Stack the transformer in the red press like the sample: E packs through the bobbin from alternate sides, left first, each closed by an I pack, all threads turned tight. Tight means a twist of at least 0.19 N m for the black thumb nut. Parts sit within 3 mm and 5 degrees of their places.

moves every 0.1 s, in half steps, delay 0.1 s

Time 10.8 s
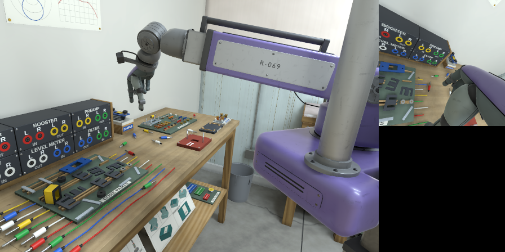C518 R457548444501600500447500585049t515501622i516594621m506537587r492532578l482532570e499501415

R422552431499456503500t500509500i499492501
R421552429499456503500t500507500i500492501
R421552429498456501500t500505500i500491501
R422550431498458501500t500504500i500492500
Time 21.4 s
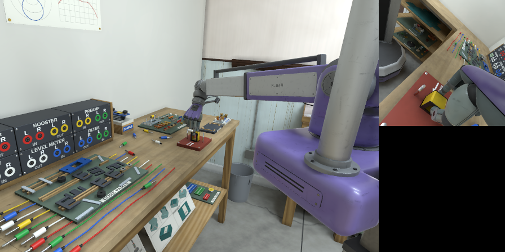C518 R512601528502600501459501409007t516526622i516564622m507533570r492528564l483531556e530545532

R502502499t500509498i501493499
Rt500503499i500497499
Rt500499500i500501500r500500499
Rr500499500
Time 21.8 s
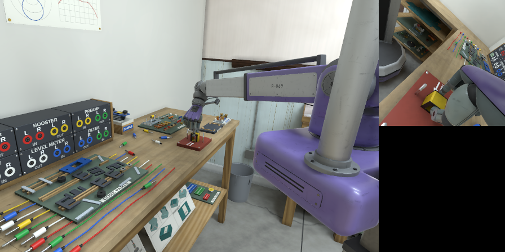C518 R512602528502600501459501409008t516525622i516564622m507533570r492528564l483531556e530546532

Ri500501500r499500500
Rt500499500i500501500r500501500
Rt500497499i500503500r500501500
Rt500494500i500509500m500500504r500500503l500500502
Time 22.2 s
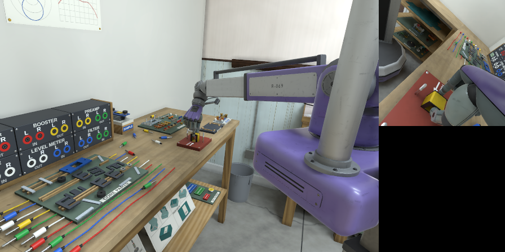C518 R512602528502600501459501409010t515524622i516566623m507533570r492529564l483531556e530546532

Rt500494500i500510500m500501505r499501507l500500508
Rt500497500m499502511r499501506l500500510
Rm500501506l500500505
Rt500501500r500501503l500500505
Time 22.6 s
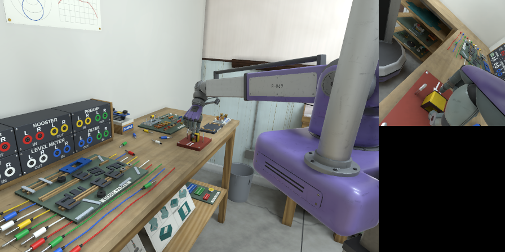C518 R512602528502600501459501409021t515518622i516576623m506534578r492530572l483531564e530546532

Rm500501503r500501503l500500505
Rr500501503
Rm500501503r500501503
Rm500501503l500501502
Rm500501503
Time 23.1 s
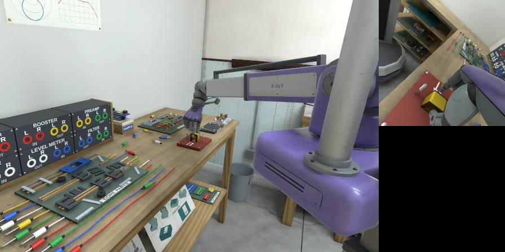C518 R512602528502600501459501409021t515519622i516576623m507535583r492531577l482531569e530546532

Rm499501504
Rl500501501
hold
Rl500501501
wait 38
R502478499
R500458494
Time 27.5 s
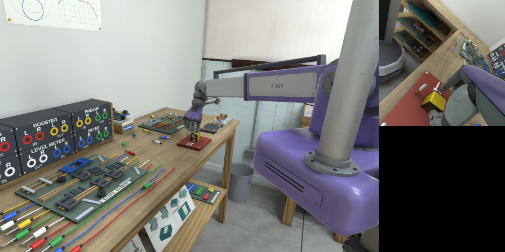C518 R512602528502600501459501409022t515519622i516576623m506536587r492532578l482532570e530546532

R486446473501510502500
R466452448501520504500t500502500i500498499
R449468423502532506500t500498500i500502499
R437486410505538507500t499494500i499506499
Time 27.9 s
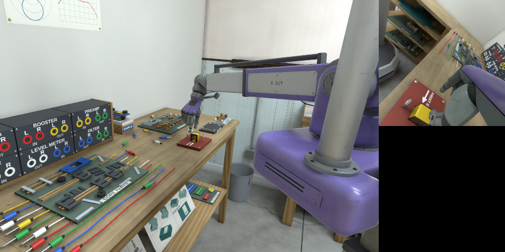C518 R507592522500600501451501413020t515520622i516575623m506536587r492532578l482532570e529539527

R433496403505542507500t499491500i499510500
R431498399505542507500t500492500
R431498399503542508500i500504500
R432498401505542507500
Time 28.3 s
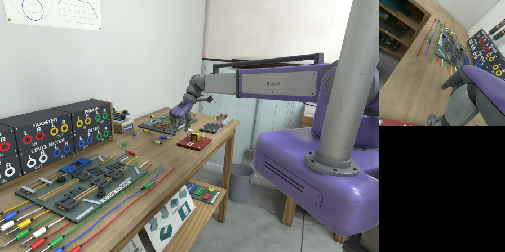C518 R493592504498600505429502430035t515511622i515585623m506536587r492532578l482532570e526537505

R431498399505542507500
R431498399506542506500
R432498401506542506500
R430498402506544506500
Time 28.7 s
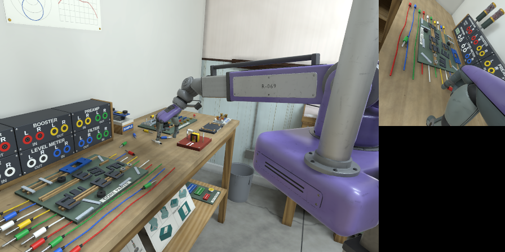C518 R479592485497599510412502453036t515510622i515586623m506536587r492532578l482532570e521536481

R430498402506542506500
R432500401506542506500
R432500401508542504500
R430498400508542504500
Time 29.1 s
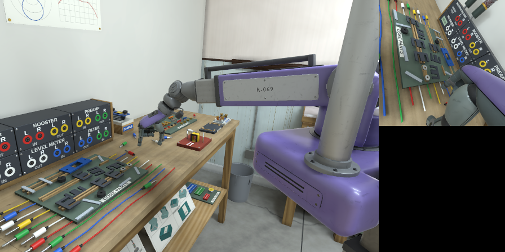C518 R465592466498599515402501480036t515510622i515586623m506536587r492532578l482532570e513536456

R428498401508542504500
R430498402508542504500
R430498402507542502500
R430498402507540502500
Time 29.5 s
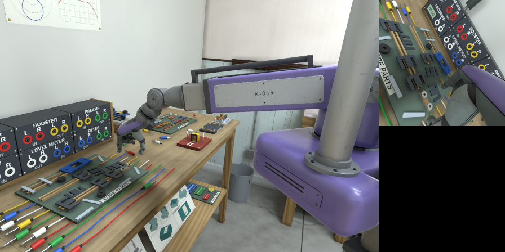C518 R450592447503598520400501509036t515510622i515586623m506536587r492532578l482532570e502536432

R430506406506540500500
R433516409506540500500
R446532428504534501500
R464544447503524501500
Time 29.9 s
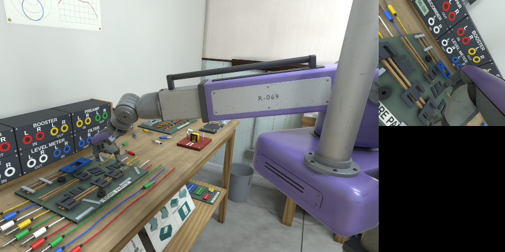C518 R436594429509597523406500535036t515510622i515586623m506536587r492532578l482532570e485538410

R481550471502514499500
R491546488
R499528496
hold
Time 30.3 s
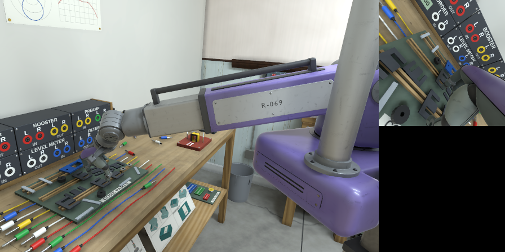C518 R432603424511596524410500543036t515510622i515586623m506536587r492532578l482532570e477546401

hold
hold
R501498502
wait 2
R501500504
hold
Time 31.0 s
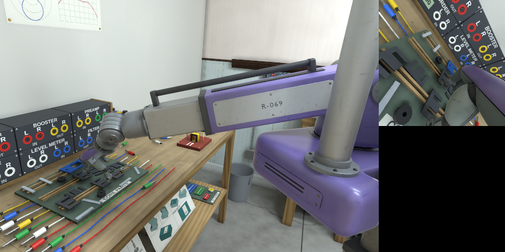C518 R432604424511596524410500543036t515510622i515586623m506536587r492532578l482532570e477548401

hold
hold
R503508501
R504520501500502500500
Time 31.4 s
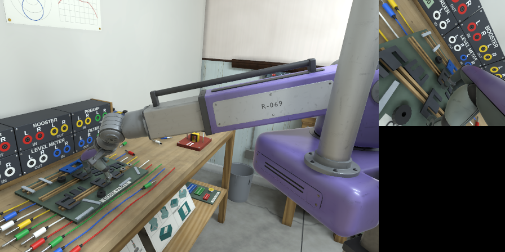C518 R432604424511596524410500543036t515510622i515586623m506536587r492532578l482532570e477548401

R504526501
R504522499
R502512499
R502504499
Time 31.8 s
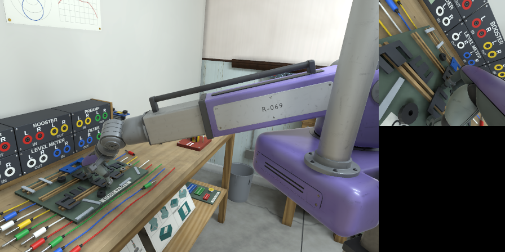C518 R432609424512596524410500544036t515510622i515586623m506536587r492532578l482532570e477552401

hold
Rt500503500i500496500
Rt500504500i500494500
Ri500495500
Ri499494500
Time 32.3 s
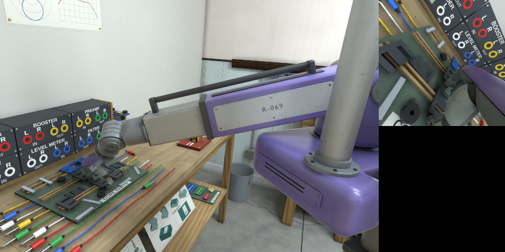C518 R432609424512596524410500544033t515510622i515581623m506536587r492532578l482532570e477552401

Rt501501500i500496500
Rt501506500i501492500m501499497r500499498l501500499
Rt501509499i501489500m501498496r500499496l501499496
Ri501490500m500498496l502499496
R501490502t500510499i500489500m500498496r500499496l502499496
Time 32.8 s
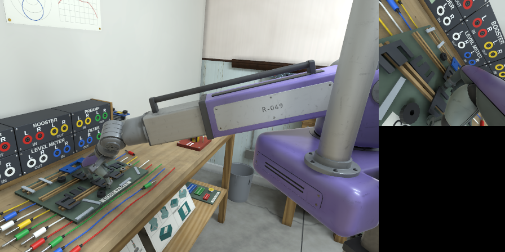C518 R432609424512596523410500544030t515511622i515579623m507535584r492531575l482532568e477552401

R501476502m500498496r500499496l502500496
R501464502i501488499m500499496r500499496l501499496
R503462501i501489499m500499496r500499496l501499496
R503470501m500499496r500499496l500499496
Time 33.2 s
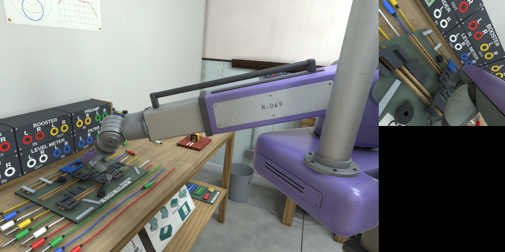C518 R432605424512596524410500544029t515511622i515578623m507533579r492530571l484531562e477549401

R503482501m500499496r500499496
Rm500499496r500499496l500500498
Rm500500496r500500496l500501498
hold
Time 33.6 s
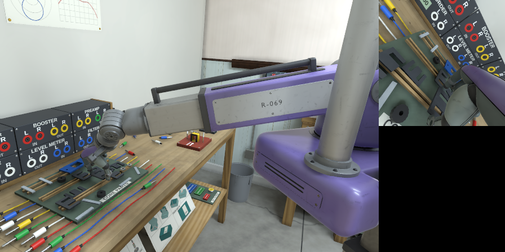C518 R432602424512596524410500544028t515511622i515578623m507531573r492528567l483530558e478546401

hold
Rm500501498r500500497
R502498499
hold
R502498499
R502498499
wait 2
R506476506
R514454516
